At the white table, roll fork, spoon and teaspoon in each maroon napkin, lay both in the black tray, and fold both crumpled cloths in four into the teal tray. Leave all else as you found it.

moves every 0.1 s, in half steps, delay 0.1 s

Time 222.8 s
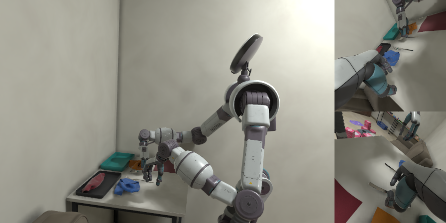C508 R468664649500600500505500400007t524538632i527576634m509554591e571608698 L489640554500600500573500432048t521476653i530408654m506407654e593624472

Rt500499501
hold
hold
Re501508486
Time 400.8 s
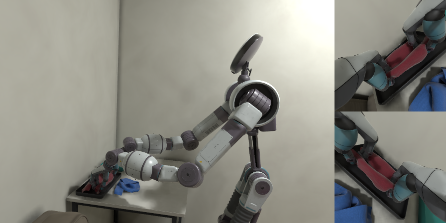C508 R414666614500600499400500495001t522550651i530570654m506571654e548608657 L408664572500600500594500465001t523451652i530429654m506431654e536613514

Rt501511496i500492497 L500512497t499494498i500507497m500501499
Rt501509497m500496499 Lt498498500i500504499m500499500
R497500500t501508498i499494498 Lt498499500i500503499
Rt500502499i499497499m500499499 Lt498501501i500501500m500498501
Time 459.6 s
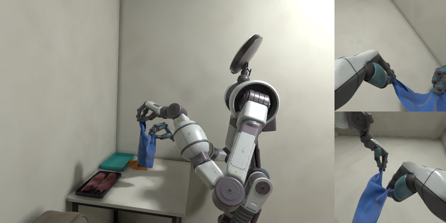C508 R482584596412522459481403488000t519548652i528565655m506564654e629638670 L467555568438569538557573463000t519446652i534440654m505441654e567608462

R497502503500502500500
R497504503500502500500
R495504504
R495504504500502500500
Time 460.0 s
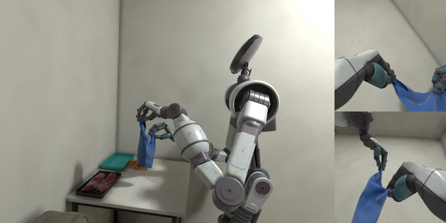C508 R481585596411522460481402488000t519548652i528565655m506564654e629638669 L467555568438569538557573463000t519446652i534440654m505441654e567608462

R497504503
R497506503500502500500e503500500
R497506503500502500500e501496507
R497506503e496494514
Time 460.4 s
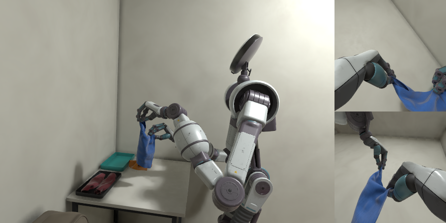C508 R481586597411522461481403488000t519548652i528565655m506564654e630638668 L467556568438569538558573463000t519446652i534440654m505441654e567608462

R497506503e494496521
R497508503498504501500e491492529
R497506503e488488539
R495510504e483484548
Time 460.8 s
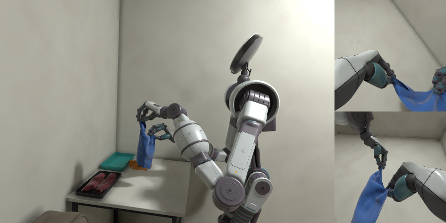C508 R481586597411521460482402488000t519548652i528565655m506564654e629638670 L467556568438569538558573463000t519446652i534440654m505441654e567608462

R492512506e480482554
R489520509e480482554
Re482484550
Re486488536
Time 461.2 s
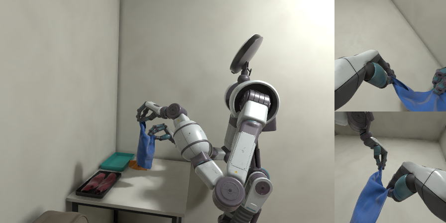C508 R480587597410521462482402489000t519548652i528565655m506564654e626635678 L467555568438568538557573463000t519446652i534440654m505441654e567608462

R497508503e496496514
Re502500499
Re502502499
Re500500500
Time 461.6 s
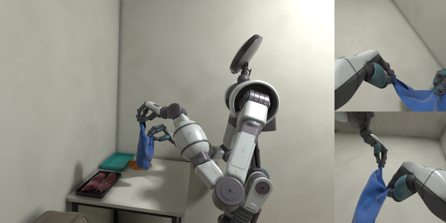C508 R479588598410522462481402489000t519548652i528565655m506564654e625635680 L467555568438568539557573463000t519446652i534440654m505441654e567608462

Re502502499
Re500500500
hold
hold
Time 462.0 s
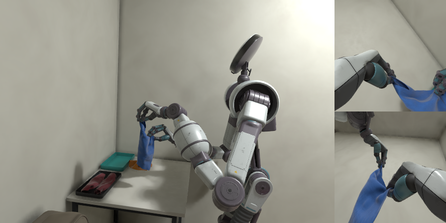C508 R479588598410522462481402489000t519548652i528565655m506564654e625635679 L467556568438569538557573463000t519446652i534440654m505441654e567608462

hold
hold
hold
hold
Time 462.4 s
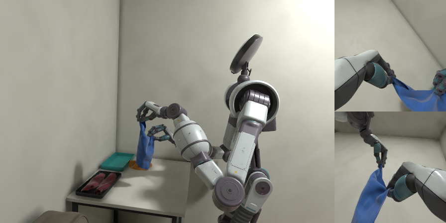C508 R479588598410522462481402489000t519548652i528565655m506564654e625635679 L467555568438569538557573463000t519446652i534440654m505441654e567608462

hold
hold
hold
hold
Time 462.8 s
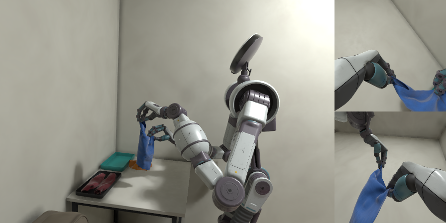C508 R479588598410522462481402489000t519548652i528565655m506564654e625635679 L467555568438569538557573463000t519446652i534440654m505441654e567608462

hold
hold
hold
hold
hold
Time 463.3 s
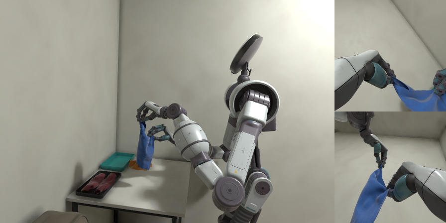C508 R479588598410522462481402489000t519548652i528565655m506564654e625635679 L467555568438569538557573463000t519446652i534440654m505441654e567608462

hold
R501500504502498496500e491488529 L499510496499506498500
R501504507505494490500e480474559 L499520490497512497500
R499504508505490488500 L500524487497516497500
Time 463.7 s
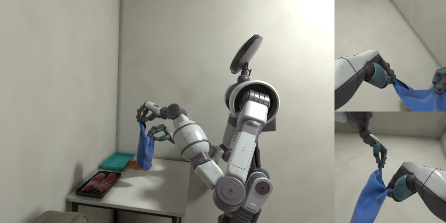C508 R480588598411525461478403487000t519548652i528565655m506564654e623632685 L467557567440569540557572460000t519446652i534440654m505441654e569605458

R499508508505490488500 L498524486497516497500
R499510511505488485500 L497532484496520495500
R498500501500500500500 L498500501500500500500
R498500504
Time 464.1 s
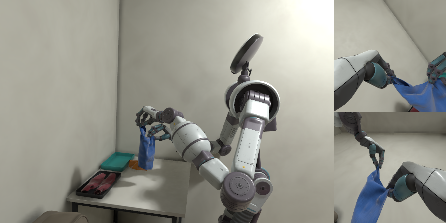C508 R479588598414529459475404485000t519548652i528565655m506564654e619628694 L467561565445571544554570454000t519446652i534440654m505441654e571598449

hold
L500498503
hold
R500500503
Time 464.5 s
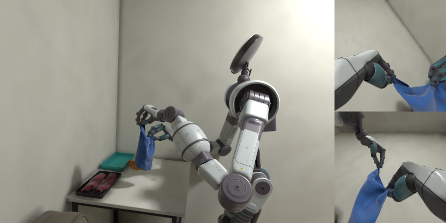C508 R479589598414529458475404486000t519548652i528565655m506564654e619628694 L467560566443570543555571456000t519446652i534440654m505441654e570600452

Re503504492
Re508508485
Re510512481
hold
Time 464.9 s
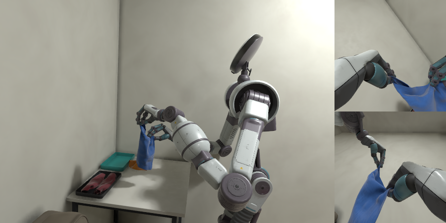C508 R479589599414529458475404486000t519548652i528565655m506564654e620629692 L467560567443570543555571456000t519446652i534440654m505441654e570600452

hold
hold
hold
hold
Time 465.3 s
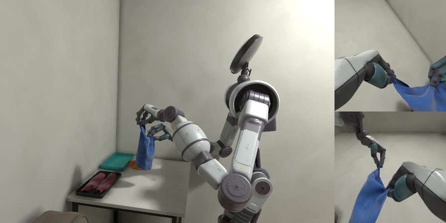C508 R479589599414529458475404485000t519548652i528565655m506564654e620629691 L467560566443570543555571456000t519446652i534440654m505441654e570601452

hold
hold
hold
Re503504492
Re512512474
